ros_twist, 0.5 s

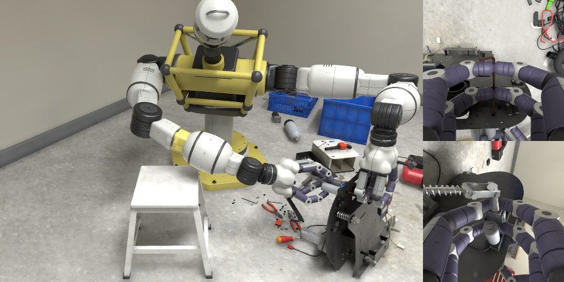R 600 532 347, -36 88 -29, -34 17 93, 12, tips 29 -15 234, 29 23 235, -29 28 234, -29 -32 234. L 739 705 384, 12 9 -99, 83 -55 5, 0, tips 30 11 209, 29 -11 210, -29 -10 210, -29 12 210. Camera 1892 290 1221, -86 -15 -49, -18 98 2

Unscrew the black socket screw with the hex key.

right_twist: {linear: {x: 0.001, y: -0.001, z: 0.000}, angular: {x: 0.00, y: 0.00, z: 0.00}}
right_gripper: {position: 0.000}
right_thumb: {thumb_x: 0.000, thumb_y: 0.000, thumb_z: 0.000}
right_index: {index_x: 0.000, index_y: 0.000, index_z: 0.000}
right_middle: {middle_x: 0.000, middle_y: 0.000, middle_z: 0.000}
right_ring: {ring_x: 0.000, ring_y: 0.000, ring_z: 0.000}
left_twist: {linear: {x: -0.006, y: 0.004, z: 0.003}, angular: {x: 0.57, y: 0.86, z: 0.15}}
left_gripper: {position: 0.000}
left_thumb: {thumb_x: 0.000, thumb_y: 0.000, thumb_z: 0.000}
left_index: {index_x: 0.000, index_y: 0.000, index_z: 0.000}
left_middle: {middle_x: 0.000, middle_y: 0.000, middle_z: 0.000}
left_ring: {ring_x: 0.000, ring_y: 0.000, ring_z: 0.000}
